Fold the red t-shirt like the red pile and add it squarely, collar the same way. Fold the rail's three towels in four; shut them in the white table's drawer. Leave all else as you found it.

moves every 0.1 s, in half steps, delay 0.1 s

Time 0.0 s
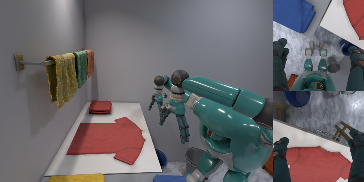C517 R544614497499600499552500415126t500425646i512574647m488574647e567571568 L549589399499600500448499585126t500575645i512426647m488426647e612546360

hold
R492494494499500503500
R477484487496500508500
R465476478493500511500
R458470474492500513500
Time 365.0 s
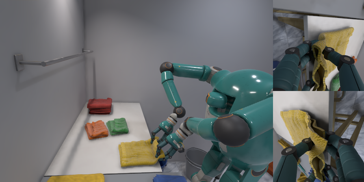C517 R538636441441577475579562504001t500488647i512507647m488506648e555536502 L542636413439579491422438490000t500510647i512495647m488495648e579558351

R485474501500500494500 L484474497501500491500e498470494
R480472498499500492500 L482472497501500491500
R478476499501500489500 L480474496502500487500
R472470497502498487500e511448494 L471470495503500484500
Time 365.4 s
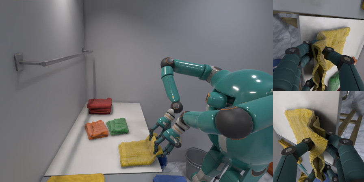C517 R534630440445580475582557504001t500488647i512507647m488506648e556529504 L538630412445583492418444490000t500510647i512495647m488495648e578551350

R465472497503498484500 L465472495503500484500
R459476497505500484500 L460476492503500484500
R454484496504500482500e511464477 L455484492504500480500
R453492497504498480500e508480479 L453492492506500479500
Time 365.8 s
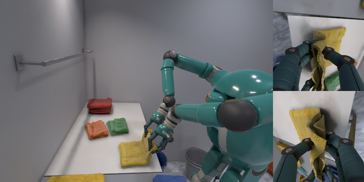C517 R527625440455586476588547507001t500489647i512507647m488506648e559518501 L530624411456589494411455489000t500510646i512495647m488495648e578545348

R451500497505498477500e503494476 L451500493506500479500
R452502495504500480500e496514487 L453504492504500480500
R454506494504500482500 L455504492504502482500
R458510495504498482500 L456508494504502482500
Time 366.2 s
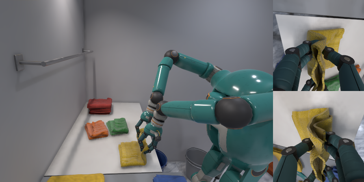C517 R516624438469593479594533508001t500489646i512507647m488506648e559516497 L520624409470595498405470487000t500509646i512495647m488495648e577544351

R463518495504498482500 L460518494505500484500
R465522497503498484500 L465522495506500485500
R471524495502498487500 L468522494504500486500
R473522496503498489500 L473522494503500489500
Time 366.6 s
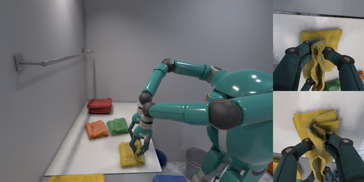C517 R508628437482597481597520510001t500489646i512507648m488506649e556530499 L512628408483598502402483487000t500509646i512495647m488495648e575548357

R476520497503498491500 L477522495503500491500
R480520496504500492500 L479522494504500492500
R482520497504500494500 L479520494503502495500
R482520497504500494500 L484518497503502495500
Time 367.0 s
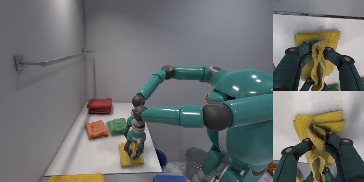C517 R503633436489598484599513512001t500489646i512507648m488506649e556541495 L507633407490599505401491487000t500509646i512495647m488495648e573554364

R489514499 L491512499501500496500
R496504501499500498500
L497500499
R500500500
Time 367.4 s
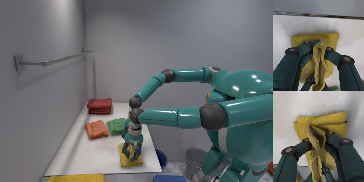C517 R501635436492598484599510512001t500489646i512507648m488506649e556546491 L505635407492600505401493487000t500509646i512495648m488495648e573556369

hold
hold
R498500501t500526486 L497498499
R494500500t500518490i500488493m500486492 L496498499t500483490i500512493m500512493
R494500500t500495498i500509499m500509498 L493500498t500506498i500490499m500490499
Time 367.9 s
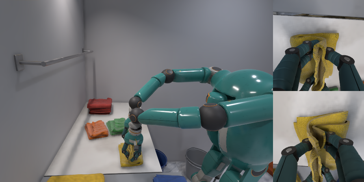C517 R501635436492598484599510512001t500489646i512507648m488506649e556546491 L505635407492600505401493487000t500509646i512495648m488495648e573557369

R494500500t500476499i500525499m500523498 L493500498t500525500i500472500m500477500
R491498499t500471500i500525500m500529499 L492498501t500531500i500473500m500470500
R491498497t500476501i500524500m500526500 L490498501t500525500i500474499m500474499
R491500499t500489500i500513500m500515500 L490498501t500511499i500487499m500485499
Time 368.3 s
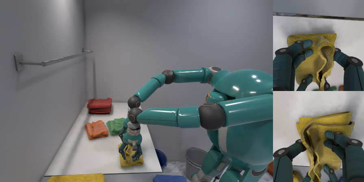C517 R500635436492598485599510512037t500471646i512525647m488524647e556548490 L503635406492600505401493487036t500529646i512475647m488476648e572557371

R491500499t500497500m500506500 L491498499
R489498497 L489498499m500498500
R489498497i500501500 L489500499
R489498499 L489500499
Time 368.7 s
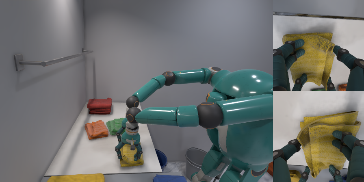C517 R497635436492598484599510512061t500460646i512538647m488538647e557550488 L501634406492600505401493487060t500539645i512462646m488462647e572557374

R491498499 L491498499
R491498499 L491498499
R491500499 L491500499
R493500498 L494500500
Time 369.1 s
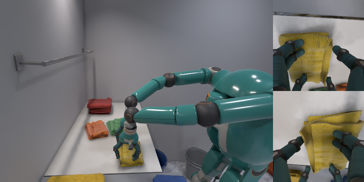C517 R495634436492598484599510512061t500460646i512538647m488538647e557552485 L499634406492600505401493487061t500539645i512462646m488462647e572558378

R495498497 L494498500
R496490499 L496490499
R498482501 L498482501
R498474501 L500474500
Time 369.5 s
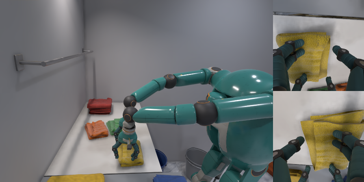C517 R494634435492598484599510512061t500460646i512538647m488538647e558553483 L498633406492600505401493487061t500539645i512462646m488462647e572558380

R500470500e496470506 L500470500
R500466500 L499466498
R498462501 L500462500
R498462501 L498460501
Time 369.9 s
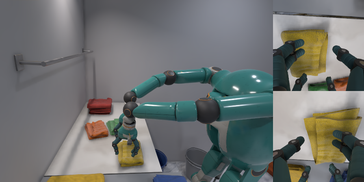C517 R494627435492598484599510512061t500460646i512538647m488538647e557547485 L498627406492600505401493487061t500539645i512462646m488462647e571554377

R500462500 L498462501
R500464500 L499466498
R498468501 L499468498
R500474500 L500474500
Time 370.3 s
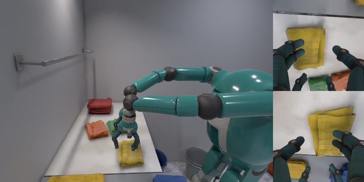C517 R494619435492598484599510512061t500460646i512538647m488538647e557541487 L497618406492600505401493487061t500539645i512462646m488462647e571549375

R500478500 L500478500
L500486500
hold
R500500500
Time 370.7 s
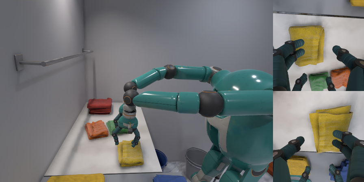C517 R494614435492598484599510512061t500460646i512538647m488538647e557539488 L497614406492600505401493487061t500539645i512462646m488462647e571546375

hold
R503498501501500502500t500504500i500496500m500496500
R518500511500500506500t500512500i500488500m500488500e498466532
R535500522499502509500t500505500i500496500m500496500e499444559
